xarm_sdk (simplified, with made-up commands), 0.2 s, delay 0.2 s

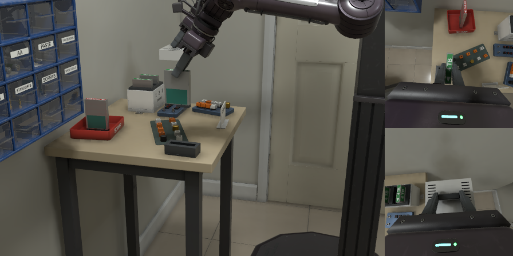R 630 -187 200, 61 8 -79, 12 -99 0, 49. L 372 372 217, 53 4 -85, 7 -100 -1, 14. Base. Camera -143 1513 484, 36 -87 -32, -92 -38 -1
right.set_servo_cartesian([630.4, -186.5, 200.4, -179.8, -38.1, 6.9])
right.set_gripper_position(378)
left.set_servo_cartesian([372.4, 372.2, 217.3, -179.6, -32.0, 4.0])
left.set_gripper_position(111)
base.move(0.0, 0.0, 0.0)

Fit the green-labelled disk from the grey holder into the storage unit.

right.set_servo_cartesian([631.3, -186.4, 200.2, -179.7, -38.2, 6.9])
right.set_gripper_position(301)
left.set_servo_cartesian([436.6, 295.5, 230.2, -179.8, -32.1, 4.7])
left.set_gripper_position(3)
base.move(0.0, 0.1, 0.0)
